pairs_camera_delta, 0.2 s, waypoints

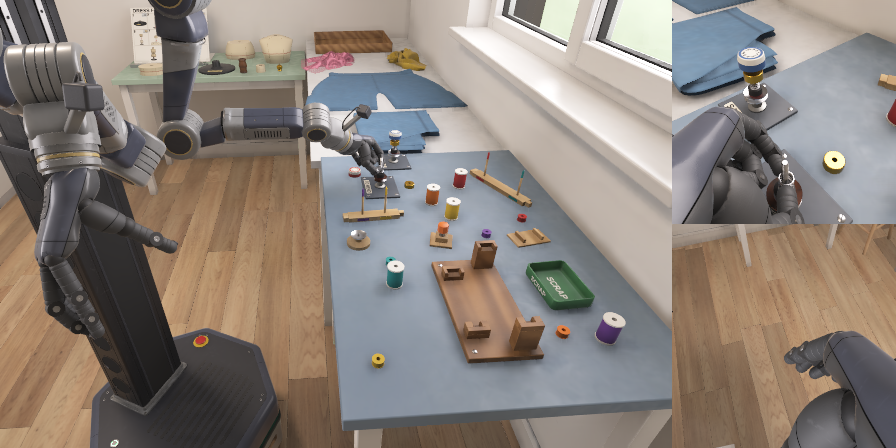R -230 68 496, 57 69 45, -50 72 -48, 96, tips 15 -12 123, 21 106 124, 4 106 125, -13 107 122, -28 104 102. L 118 -136 1141, 56 77 31, -31 54 -78, 2, tips 18 -34 106, 19 -58 108, 7 -44 70, -10 -40 62, -21 -39 56. Base. Camera 591, -1 -82 -57

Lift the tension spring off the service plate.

R: position x=+0 y=+0 z=+0 rotation rx=-0.1 ry=+0.0 rz=+0.0 | L: position x=+0 y=-19 z=-12 grip=-2 thumb thumb_x=+0 thumb_y=-5 thumb_z=-2 index index_x=+1 index_y=+5 index_z=-2 middle middle_x=+0 middle_y=+0 middle_z=-3 ring ring_x=+0 ring_y=+0 ring_z=-3 little little_x=+0 little_y=+0 little_z=-2 | base forward=+0 left=+0 turn_left=+0.0
